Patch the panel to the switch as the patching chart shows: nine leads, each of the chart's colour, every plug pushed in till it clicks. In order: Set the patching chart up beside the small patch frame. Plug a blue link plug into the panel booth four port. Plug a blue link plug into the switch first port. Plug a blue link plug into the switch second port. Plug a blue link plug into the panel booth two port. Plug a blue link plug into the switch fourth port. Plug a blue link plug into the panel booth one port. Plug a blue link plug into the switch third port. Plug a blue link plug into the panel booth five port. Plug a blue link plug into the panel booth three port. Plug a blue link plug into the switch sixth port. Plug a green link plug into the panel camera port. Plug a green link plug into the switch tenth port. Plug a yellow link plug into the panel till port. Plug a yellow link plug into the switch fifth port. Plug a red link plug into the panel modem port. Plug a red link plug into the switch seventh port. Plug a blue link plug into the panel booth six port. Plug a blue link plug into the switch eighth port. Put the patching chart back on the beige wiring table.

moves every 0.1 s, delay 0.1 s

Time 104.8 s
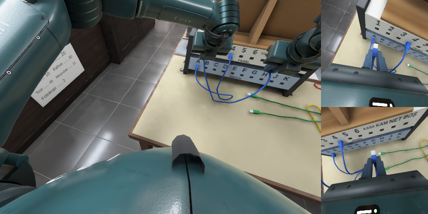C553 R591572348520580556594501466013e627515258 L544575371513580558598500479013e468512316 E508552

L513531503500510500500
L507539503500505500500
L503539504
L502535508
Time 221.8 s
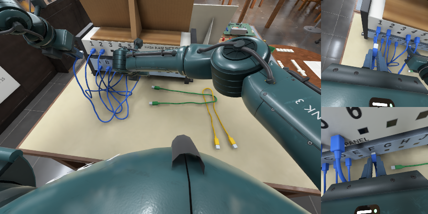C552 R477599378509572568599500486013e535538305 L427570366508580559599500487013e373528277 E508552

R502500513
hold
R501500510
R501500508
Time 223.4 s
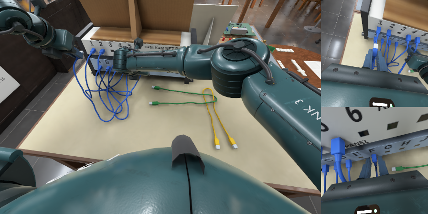C553 R477599379509572569599501487019e535539304 L427570366508580559599499487013e373528277 E508552

R500495496
R500487487
R502479479e513478504
R506472474e520470503
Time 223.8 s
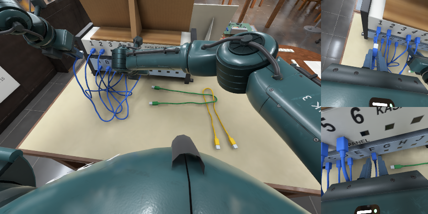C553 R478596375509571569599501487019e537537305 L427570366508580559599499487013e373528277 E508552

R507464475500501500503
R504456477
R503451479499500500500 L503496501
R506450480498500500500e516466495 L510491502
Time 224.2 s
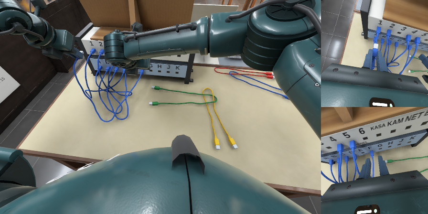C553 R479580365509571570599501487022e545524305 L427570366508580559599499487013e373528277 E508552

R518458479496499500506e525470496 L522490505
R533472477494499500500e541477496 L535495508
R545486476492498500500e551486496 L542505512
R550492476491498500500e555490493 L541514515
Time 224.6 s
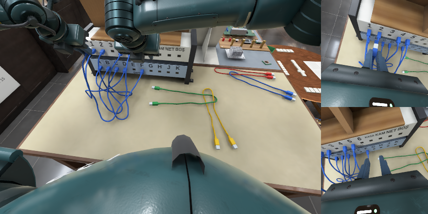C553 R489565356507575566599500488028e556513304 L438567368508580559599500487013e377524283 E508552

R550494475491498501500e556494490 L531520516501500499500
R550495476491498501500e554496486 L517520518
R550495476491498500503e553497482 L506517516
R551495475491498500500e552500479 L502511512
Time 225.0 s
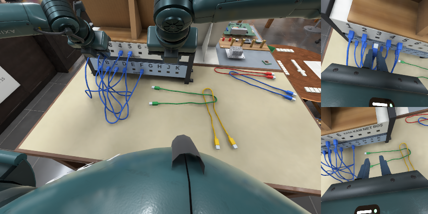C553 R510562346504582557600500492028e579510299 L449575375508580559599499487013e385522295 E508552

R551494475491498501500e551502475 L501505506
R551494475491498501500e549503471 L500502502
R551495476491498500500e546504468
R550495476491498500500
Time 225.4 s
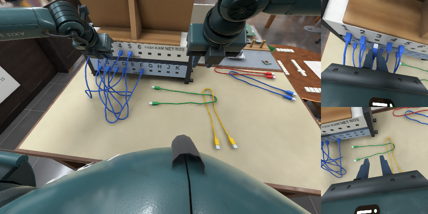C553 R531559336502588547600500495031e600510289 L449577378509580560599499487013e387522298 E508552

R550494475491498500500
R551494475491498500500
R551494475491498500500
R551495475491498500500
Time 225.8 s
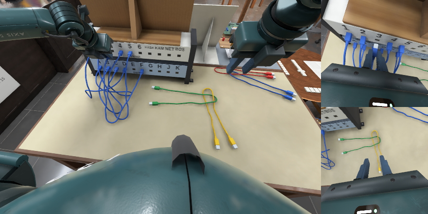C553 R552557326501593536600500498031e617513274 L449577378509580560599499487013e387523298 E508552

R551495475491498500500e526511457
R551494475491498500500e522511457
R548494477492498500500e517511461
R543496480493498500500
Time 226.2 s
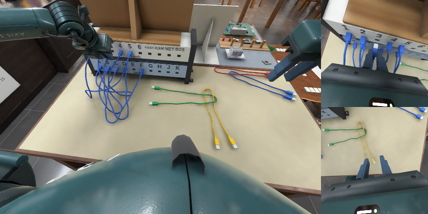C553 R574554315500597525600500501031e628518256 L449577377509580559599499487013e387523298 E508552

R533497485494498500500
R521498490496499500500
R511499495
R504499498499500499500
